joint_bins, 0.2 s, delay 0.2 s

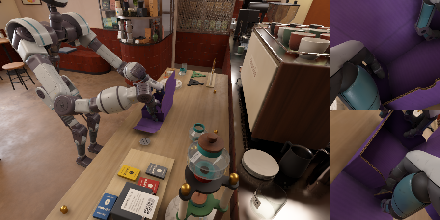R joints 68 22 -28 72 61 -85 -71, 844 -174 23, 21 -12 -97, 6 99 -12, 26, tips 17 52 151, 29 68 151, 0 129 150. L joints 64 15 -47 95 1 -96 46, 787 39 50, 5 21 -98, -99 -14 -8, 52, tips 19 -6 152, 23 -102 155, 9 -55 92. Torso joints 484. Base. Camera 1145 -990 693, -23 79 -57, 96 29 1

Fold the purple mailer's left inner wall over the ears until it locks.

127 129 128 130 128 128 129 24 128 128 128 128 128 128 128 128 128 129 129 131 133 132 126 124 104 128 128 128 128 128 128 128 128 128 128 128 128 128
